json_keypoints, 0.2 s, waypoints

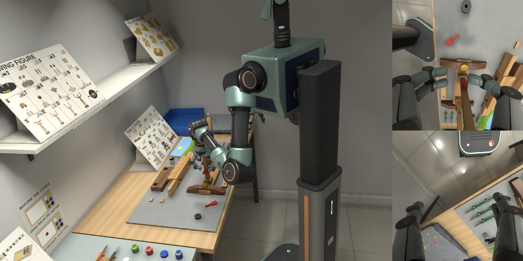R 434 -238 161, 0 0 -100, 0 100 0, 126, tips 0 -75 146, 12 74 147, -12 74 147. L 307 280 178, 6 -4 -100, 83 55 3, 32, tips 0 25 130, 12 -24 131, -12 -24 131. Base. Camera -715 1067 992, 72 -55 -42, -65 -75 -15
{"right": {"points": [434.7, -238.1, 281.1, 434.4, -311.3, 161.2, 434.3, -165.2, 161.1], "thumb": [0.0, -74.9, 145.6], "index": [11.5, 73.6, 146.7], "middle": [-11.5, 73.6, 146.7]}, "left": {"points": [299.4, 284.9, 297.5, 328.5, 294.2, 178.7, 285.5, 265.5, 177.1], "thumb": [0.0, 25.0, 129.6], "index": [11.5, -23.9, 131.0], "middle": [-11.5, -23.7, 130.9]}, "base": [0.0, 0.0, 0.000]}

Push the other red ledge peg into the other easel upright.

{"right": {"points": [433.1, -238.0, 281.7, 433.0, -311.2, 161.8, 433.0, -165.1, 161.6]}, "left": {"points": [297.8, 285.5, 297.7, 327.4, 294.6, 178.9, 284.4, 266.0, 177.3], "thumb": [0.0, 24.7, 130.2], "index": [11.5, -24.0, 130.9], "middle": [-11.5, -24.0, 130.8]}, "base": [-9.9, 0.0, 0.059]}
